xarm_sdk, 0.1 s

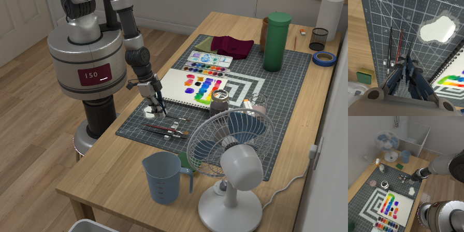R 479 202 75, 21 22 -95, -70 71 1, 6. Camera 1621 -114 1032, -73 24 -64, 34 94 -4
arm.set_servo_cartesian([479.2, 201.8, 74.6, 179.6, 17.6, -135.5])
arm.set_gripper_position(44)

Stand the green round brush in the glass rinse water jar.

arm.set_servo_cartesian([481.2, 206.5, 77.6, 179.0, 17.9, -137.1])
arm.set_gripper_position(1)
